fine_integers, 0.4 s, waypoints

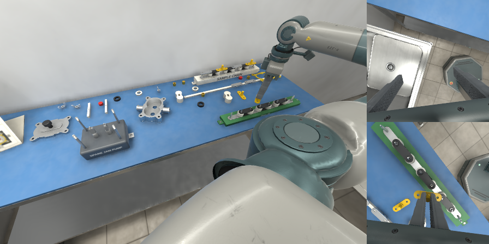R 242 -669 96, 0 1 -100, -30 95 1, 10. L 450 474 307, 0 0 -100, 0 -100 0, 128. Base. Head -44 49. Camera 107 -55 521, 46 -45 -76, -70 -72 0
24160,-66910,9567,-4754,31029,108,1039,45047,47399,30743,31407,16,-22,12800,0,0,0,-7725,8626

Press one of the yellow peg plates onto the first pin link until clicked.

16942,-78698,9597,3864,31211,1,0,45062,47388,30701,31413,19,-32,12800,21,2,1,-7702,8627
